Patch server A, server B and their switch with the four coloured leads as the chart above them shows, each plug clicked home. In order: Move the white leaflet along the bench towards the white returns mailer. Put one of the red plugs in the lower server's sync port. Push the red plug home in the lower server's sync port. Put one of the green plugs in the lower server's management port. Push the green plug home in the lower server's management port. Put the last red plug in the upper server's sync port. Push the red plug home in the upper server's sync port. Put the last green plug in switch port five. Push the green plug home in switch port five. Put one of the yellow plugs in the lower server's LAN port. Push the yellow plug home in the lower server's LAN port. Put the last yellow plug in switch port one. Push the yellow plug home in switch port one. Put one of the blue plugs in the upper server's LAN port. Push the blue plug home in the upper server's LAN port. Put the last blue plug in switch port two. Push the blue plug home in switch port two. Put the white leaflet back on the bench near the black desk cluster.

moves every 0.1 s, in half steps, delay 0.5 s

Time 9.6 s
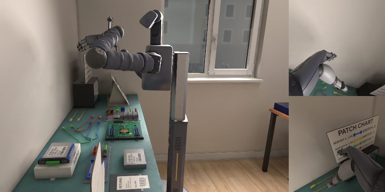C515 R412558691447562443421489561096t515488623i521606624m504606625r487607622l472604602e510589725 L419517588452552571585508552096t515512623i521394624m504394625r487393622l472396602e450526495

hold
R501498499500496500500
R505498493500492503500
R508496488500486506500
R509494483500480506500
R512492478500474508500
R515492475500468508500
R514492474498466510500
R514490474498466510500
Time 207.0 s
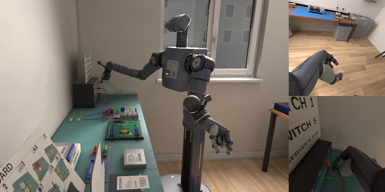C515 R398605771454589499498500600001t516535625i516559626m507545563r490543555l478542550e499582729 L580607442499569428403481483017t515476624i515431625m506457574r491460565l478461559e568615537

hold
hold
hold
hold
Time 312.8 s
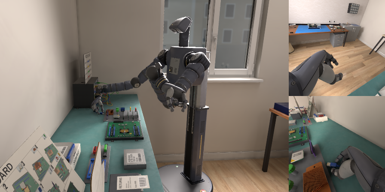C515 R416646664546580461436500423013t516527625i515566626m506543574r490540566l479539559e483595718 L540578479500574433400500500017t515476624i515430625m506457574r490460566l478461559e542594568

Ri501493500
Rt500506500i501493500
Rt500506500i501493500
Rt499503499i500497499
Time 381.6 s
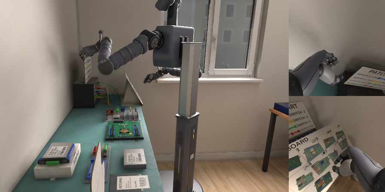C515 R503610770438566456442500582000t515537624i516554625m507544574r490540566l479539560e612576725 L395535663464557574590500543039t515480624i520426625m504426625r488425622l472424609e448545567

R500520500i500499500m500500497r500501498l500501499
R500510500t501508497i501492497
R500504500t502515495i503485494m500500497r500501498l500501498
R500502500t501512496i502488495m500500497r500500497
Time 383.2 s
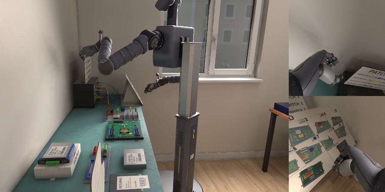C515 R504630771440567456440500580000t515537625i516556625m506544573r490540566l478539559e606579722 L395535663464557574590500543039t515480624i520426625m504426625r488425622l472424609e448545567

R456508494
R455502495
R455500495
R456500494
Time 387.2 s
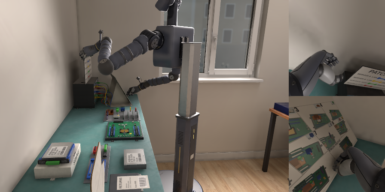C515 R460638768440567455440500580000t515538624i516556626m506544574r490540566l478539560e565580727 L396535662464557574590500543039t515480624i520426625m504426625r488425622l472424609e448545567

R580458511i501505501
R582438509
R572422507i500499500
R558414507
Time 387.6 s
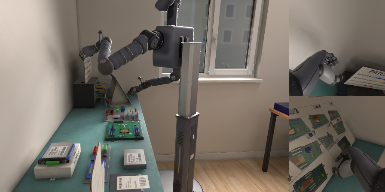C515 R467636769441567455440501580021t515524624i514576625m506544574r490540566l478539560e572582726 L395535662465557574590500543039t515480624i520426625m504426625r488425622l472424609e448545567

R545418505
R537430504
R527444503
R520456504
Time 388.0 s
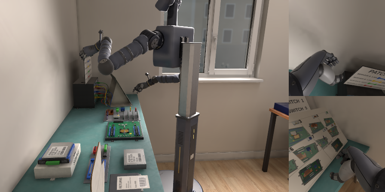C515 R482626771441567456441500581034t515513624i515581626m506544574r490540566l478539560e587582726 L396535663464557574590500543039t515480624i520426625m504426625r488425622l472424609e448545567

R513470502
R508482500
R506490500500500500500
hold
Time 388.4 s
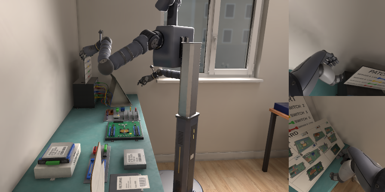C515 R492609771440567456441500580034t515513624i515580625m506544574r490540566l478539560e600579728 L395535662464557574590500543039t515480624i520426625m504426625r488425622l472424609e448545567

R501498501
hold
hold
hold
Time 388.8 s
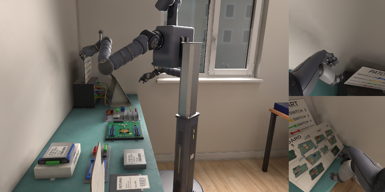C515 R495603772441567456441500580034t515513624i515580625m506544574r490540566l478539560e604577729 L395535663464557574590500543039t515480624i520426625m504426625r488425622l472424609e448545567

hold
hold
hold
hold
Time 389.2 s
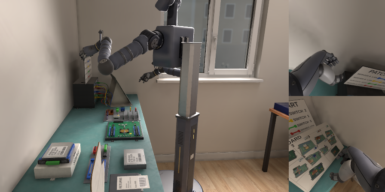C515 R495603772441567456441500580034t515513624i515580625m506544574r490540566l478539560e604577729 L395535663464557574590500543039t515480624i520426625m504426625r488425622l472424609e448545567

hold
hold
hold
hold
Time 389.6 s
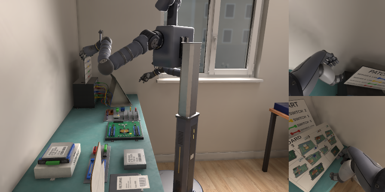C515 R495603772441567456440500580034t515513624i515580625m506544574r490540566l478539560e604577729 L395535663464557574590500543039t515480624i520426625m504426625r488425622l472424609e448545567

done
